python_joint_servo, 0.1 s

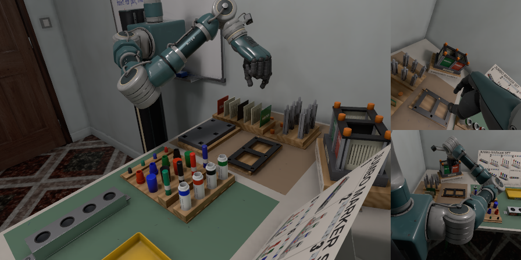R joints 75 32 -51 104 49 -103 52, 588 -80 243, 0 0 -100, 100 0 0, 14, tips 15 26 125, 15 67 125, 6 44 75, -10 40 66, -22 39 60. Torso joints 651. Base. Camera 978 -740 490, -63 62 -46, 73 68 -8
arm.servo_j([1.314, 0.555, -0.891, 1.813, 0.858, -1.798, 0.906])
arm.gripper.move(0.014)
arm.move_thumb(0.015, 0.026, 0.125)
arm.move_index(0.015, 0.067, 0.125)
arm.move_middle(0.006, 0.044, 0.075)
arm.move_ring(-0.010, 0.040, 0.066)
arm.move_little(-0.022, 0.039, 0.060)
torso.move(0.651)
base.move(0.000, 0.000, 0.000)

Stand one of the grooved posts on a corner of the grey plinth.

arm.servo_j([1.347, 0.413, -0.946, 1.652, 0.784, -1.748, 0.903])
arm.move_index(0.015, 0.067, 0.126)
arm.move_little(-0.021, 0.039, 0.060)
